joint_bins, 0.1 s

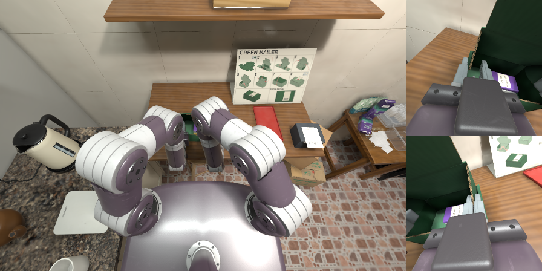R joints -37 50 42 106 39 -91 15, 461 -63 101, 97 -5 -22, -7 -100 -7, 6. L joints -24 24 83 82 26 -85 7, 466 118 103, 98 4 -21, 6 -100 5, 30. Torso joints 843. Base. Head 0 60. Camera 9 0 792, 50 0 -87, 0 -100 0

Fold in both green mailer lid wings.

128 128 128 128 128 128 128 10 126 119 128 139 129 133 129 82 128 128 128 128 128 128
